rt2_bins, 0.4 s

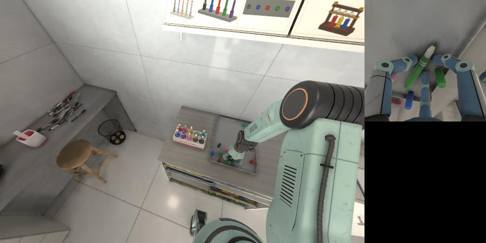R 409 24 24, -1 -1 -100, -99 14 1, 34, tips 0 -25 146, 22 13 146, -21 12 146. Base. Camera 42 233 787, 58 19 -79, 31 -95 0

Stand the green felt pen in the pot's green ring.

0 128 128 125 128 128 128 193 128 128 128 128 128 128 128 128 128 128 128 128
